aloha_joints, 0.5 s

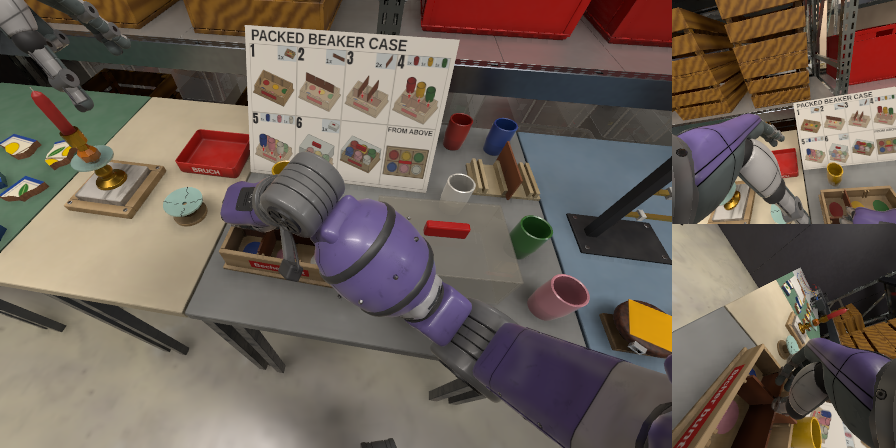R joints 51 6 -42 116 15 -83 -24, 476 61 92, 42 -13 -90, 38 92 4, 17, tips 15 31 125, 24 63 126, 6 63 125, -10 40 66. L joints 99 59 -45 111 79 -78 49, 533 190 341, 3 -39 -92, -100 7 -6, 96, tips 15 12 123, 23 -106 124, 6 -106 125, -10 -40 66. Torso joints 426. Base. Head -10 54. Camera 160 -13 498, 58 -10 -81, -18 -98 0
[1.733, 1.038, -0.781, 1.932, 1.375, -1.358, 0.858, 1.00, 0.015, 0.012, 0.123, 0.023, -0.106, 0.124, 0.006, -0.106, 0.125, -0.010, -0.040, 0.066, 0.889, 0.107, -0.734, 2.017, 0.253, -1.444, -0.425, 0.18, 0.015, 0.031, 0.125, 0.024, 0.063, 0.126, 0.006, 0.063, 0.125, -0.010, 0.040, 0.066, 0.426, 0.000, 0.000, 0.000, -0.176, 0.943]

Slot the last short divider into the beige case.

[1.736, 1.038, -0.780, 1.932, 1.375, -1.361, 0.859, 1.00, 0.015, 0.012, 0.123, 0.023, -0.106, 0.124, 0.005, -0.106, 0.125, -0.010, -0.040, 0.066, 1.140, 0.075, -0.877, 1.907, 0.104, -1.638, -0.070, 0.18, 0.015, 0.030, 0.125, 0.024, 0.064, 0.126, 0.006, 0.063, 0.125, -0.010, 0.040, 0.066, 0.426, 0.000, 0.000, 0.000, -0.176, 0.943]
